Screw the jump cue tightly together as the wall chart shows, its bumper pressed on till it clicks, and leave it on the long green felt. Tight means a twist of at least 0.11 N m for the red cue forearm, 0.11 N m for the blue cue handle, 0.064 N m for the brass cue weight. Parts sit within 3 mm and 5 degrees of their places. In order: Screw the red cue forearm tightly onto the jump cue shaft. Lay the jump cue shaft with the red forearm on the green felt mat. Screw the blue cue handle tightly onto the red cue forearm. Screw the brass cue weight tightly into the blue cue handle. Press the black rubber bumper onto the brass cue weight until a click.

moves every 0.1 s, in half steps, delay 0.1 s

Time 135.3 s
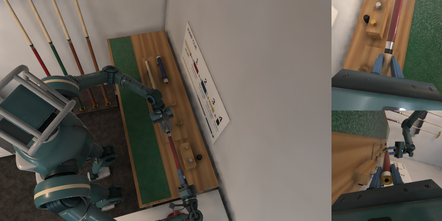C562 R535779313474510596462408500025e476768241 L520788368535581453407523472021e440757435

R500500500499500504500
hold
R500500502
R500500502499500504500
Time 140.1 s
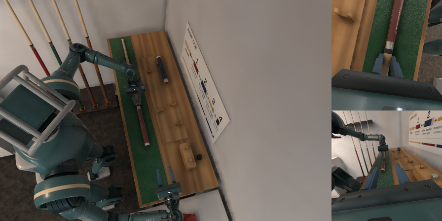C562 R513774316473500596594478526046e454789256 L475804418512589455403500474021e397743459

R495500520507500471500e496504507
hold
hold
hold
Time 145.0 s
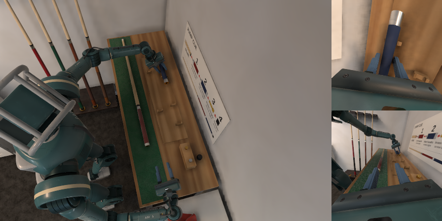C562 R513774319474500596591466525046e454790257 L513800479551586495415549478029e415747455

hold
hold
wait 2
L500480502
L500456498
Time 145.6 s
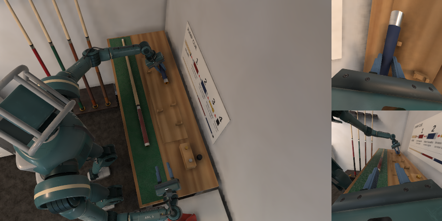C562 R513775319474500596591466525046e454790257 L513798479551586495415548478026e415746455

L497430482
L496422460
L494442427
L492472403500500498500
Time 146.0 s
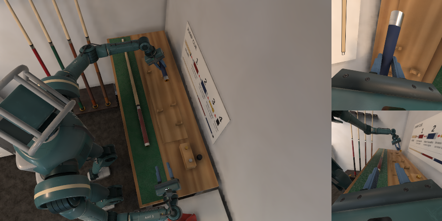C562 R513774319473500596591466525046e454790257 L512784470551586495416549478026e411742457

L490488391
L490492389e486496503
L490494389
L490492391500500498500
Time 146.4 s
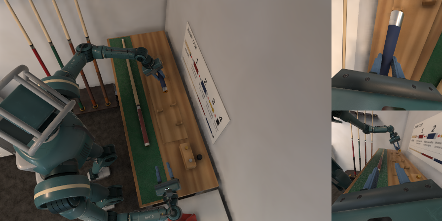C562 R513774319473500596591466525046e454790257 L510782446552585495416550478026e407741458

L490494389
L490494391498502499500
L490494391
L490492391500500498500
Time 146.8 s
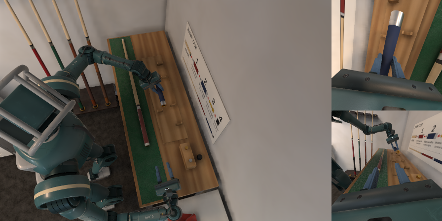C562 R513774319473500596591466525046e454790257 L508781422553585495417550478026e412745456

L490492391e544520480
L490492391500500498500
L490492391
L490492391
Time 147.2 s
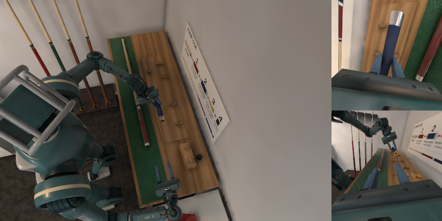C562 R513774319473500596591466525046e454790257 L506779398554584495417552478026e423751450

L490492389500500498500
L490494389e568522445
L489494391e571516438
L491492393e568518429
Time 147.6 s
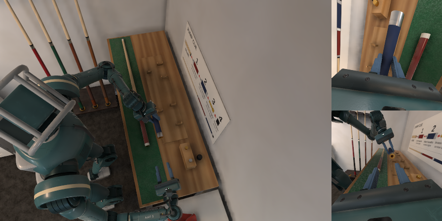C562 R513774319473500596591466525046e454789257 L504778373555584495418552477026e439756438

L496494396500502498500e564516421
L502496404e557510425
L504498429e541504442
L506498457
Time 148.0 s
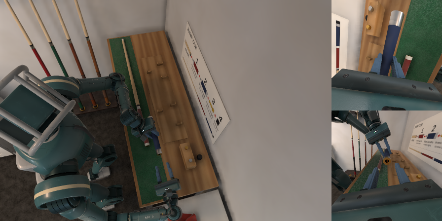C562 R513775319473500596591466525046e454790257 L504777353555583495418553478026e451758422

L504498483
hold
hold
hold
R491498521
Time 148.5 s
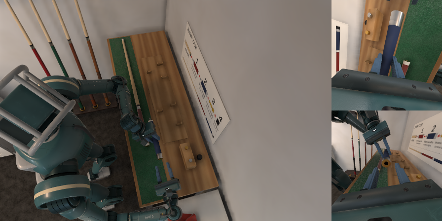C562 R513774319474500596591466525046e454789257 L505777351555583495418553478026e452758420

R484496543
R481498561
R480498567
R482500560
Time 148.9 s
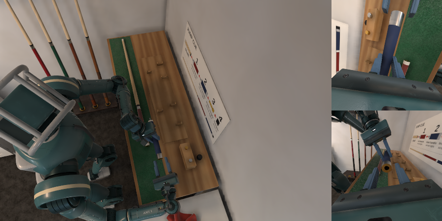C562 R509774329473500596591466525046e452791262 L505777351555583495418553478026e452758420

R487500545
R493500522500502500500
hold
hold
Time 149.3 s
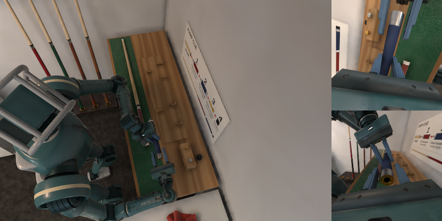C562 R507774337474500597591466525046e450792264 L505777351555583495418553478026e452758420

R502500500500500500460
R500500500500500500460
R500500500500500498460
R500500500500500500466
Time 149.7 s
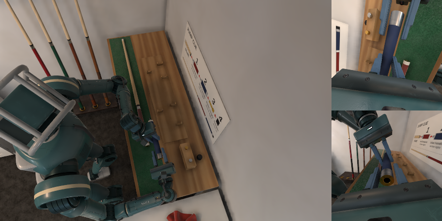C562 R507774337474500597591466525030e451792264 L505777351555583495418553478026e452758420

R500500500500500500500 L500500500500498500500
hold
hold
hold
L502500500500500500516
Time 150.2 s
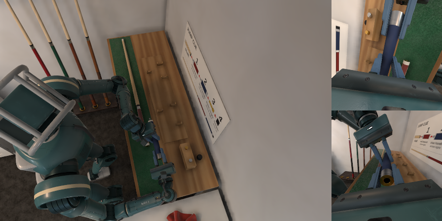C562 R507774337474501597591466525029e451792264 L505777351555583495418553478026e452758420

hold
hold
hold
R503500487 L494492501
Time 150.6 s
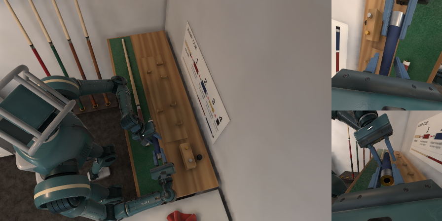C562 R507774337474501597591466525029e451792264 L505777351555583495418553478042e452758420

R508500465e503498489 L484478502
R511500437498500500500e504496474 L473472509497500503500
R508500411496500499500e501490454 L468478521490502511500
R501500399491500498500e495488441 L469492531484504519500
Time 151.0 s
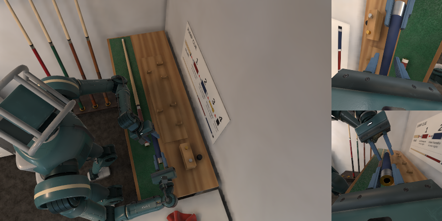C562 R509774327474502597591466525029e451791258 L501772352554584493417551477042e451758422

R491500395489498497500 L472510536479504522500
R487502410489498497500 L477522537477504522500
R487502435491500498500e486480438 L477524539477504524500
R491500463496500499500e489482451 L479524540477506524500
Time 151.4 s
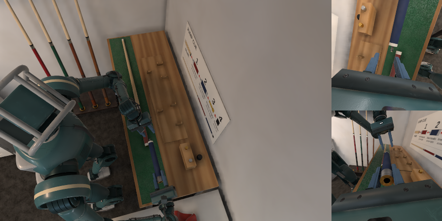C562 R507775306474510596590466528029e448787244 L495775360539589478409533473042e440761432

R496500485 L479522540477506524500
L479526538477504524500
R500500500500500500500 L479532532477504524500
L486544516480504520500
